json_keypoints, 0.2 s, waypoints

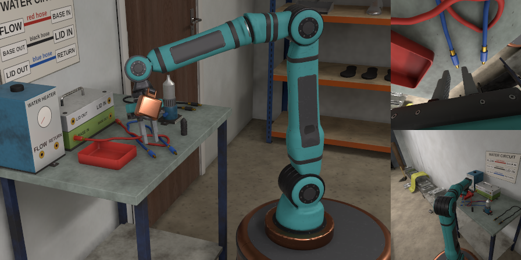R 569 243 60, -17 29 -94, -86 -51 0, 25. Camera 280 1779 721, 9 -92 -38, -100 -8 -2
{"arm": {"points": [588.8, 208.4, 172.8, 587.8, 253.9, 59.5, 549.4, 231.2, 59.5]}}

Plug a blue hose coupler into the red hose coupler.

{"arm": {"points": [590.8, 205.4, 159.3, 588.7, 251.8, 46.4, 550.8, 228.5, 46.3]}}
